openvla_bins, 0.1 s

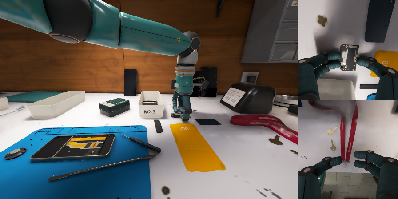R 373 8 188, 3 95 30, 100 -5 6, 24, tips 0 -21 129, 12 20 131, -12 20 131. L 114 60 403, 0 95 30, 1 30 -95, 33, tips 0 26 129, 12 -23 130, -12 -24 130. Base. Head 3 17. Camera 926, 0 -96 -30

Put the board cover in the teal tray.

128 128 128 128 128 128 49 128 128 128 128 128 128 128 128 128 128 123 126 128 128 128 58 128 128 128 128 128 128 128 128 128 128 128 128 128 128
